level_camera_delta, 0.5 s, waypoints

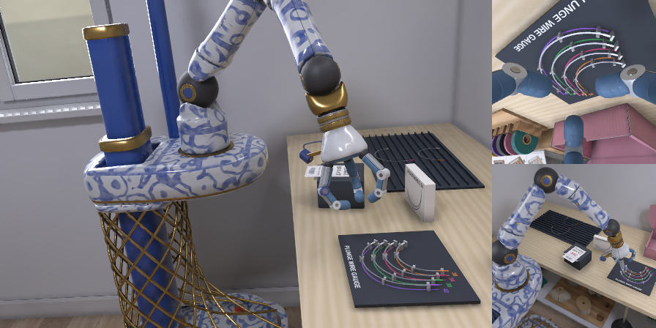R 178 367 749, 21 92 -32, 94 -10 32, 40, tips 0 -28 132, 24 14 133, -24 14 132. Base. Camera 480, -3 33 94, 99 10 0

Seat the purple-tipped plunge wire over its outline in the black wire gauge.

R498488523496500498501t500500500i500500500m500500500 B500500500
